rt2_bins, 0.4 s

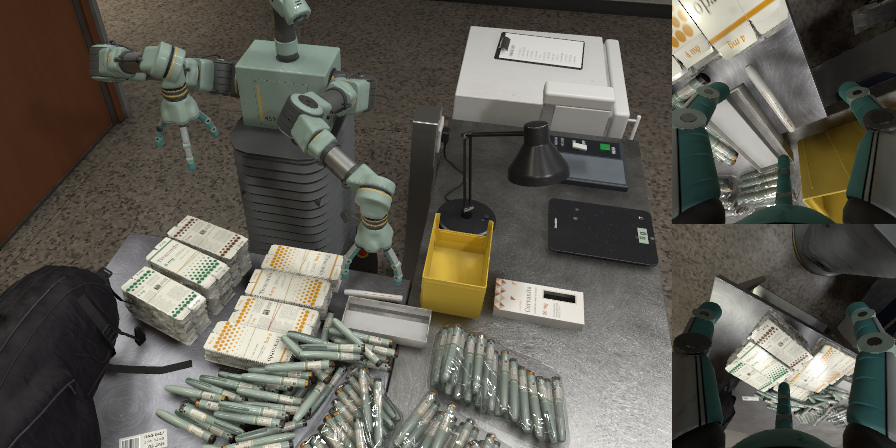R 428 -141 1081, 0 0 -100, 0 100 0, 142, tips 0 -82 147, 71 41 147, -71 41 147. L 545 371 879, 0 0 -100, -100 -6 0, 131, tips 0 74 147, 64 -37 147, -64 -37 147. Camera 1561 576 1995, -70 -21 -68, -25 97 -3

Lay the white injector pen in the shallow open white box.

0 128 128 128 128 128 128 0 128 128 128 128 128 128 128 128 128 130 129 109 128 128 127 19 128 128 128 128 128 128 128 128 128
